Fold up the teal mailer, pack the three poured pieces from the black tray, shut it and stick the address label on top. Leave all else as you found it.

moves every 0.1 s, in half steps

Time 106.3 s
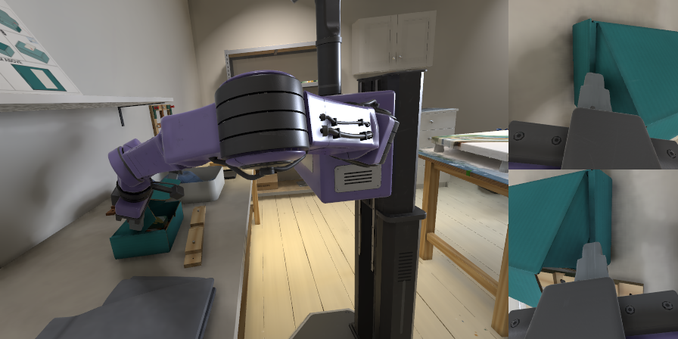C514 R422569458473584452475542587000e492500542 L420568397466583545507455589000e503506321

R569458521513502487500 L409430495512502477500e445504558
R582468514515504486500 L414430531513502475500e434504579
R588476508515504486500 L432438564514502475500
R587482505513504485500 L457452593512502477500
R577488504513502487500 L477466600511502480500
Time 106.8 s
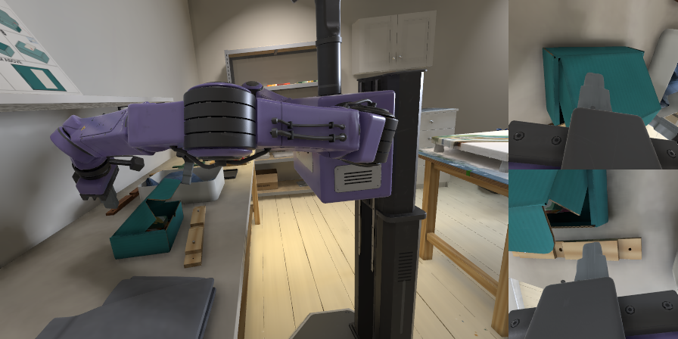C514 R439562460480590461481535592000e499492546 L405555407482583553500446584000e490506337

R554492503 L492482575507500485500
L498492539504500493500
hold
R503500499501500498500
hold
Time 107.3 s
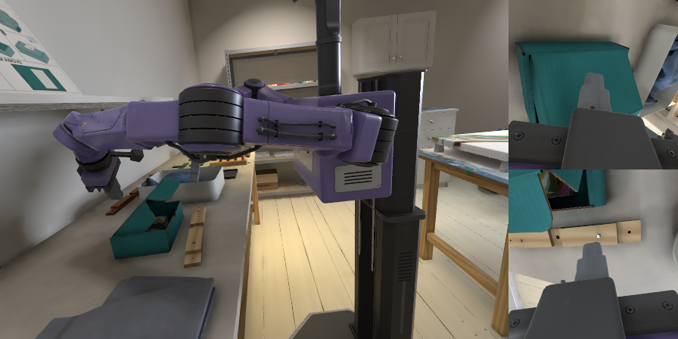C514 R444562461483592464482533593000e501490546 L404554414486582555497444583000e486506345

hold
R512504464504502495500e477486469 L516508503499500502500
R525506424509502490500e456468435 L530516504499500504500
R533508387515502488500e438454395 L540524501499500510500
R532508372515502486500e435454373 L542526499499500515500
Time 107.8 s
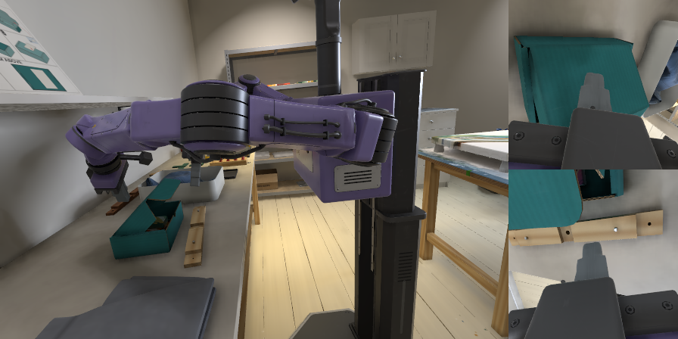C514 R447563449487594469485529595000e495486537 L409556415483582554499445583000e488505341

R521510368515502486500e437466359 L540528501498500518500
R506510373515502486500e441482358 L537528504498500518500
R486508394512502489500 L528526505499500516500
R471506421507502492500 L520522502500500513500
R463510452504500495500
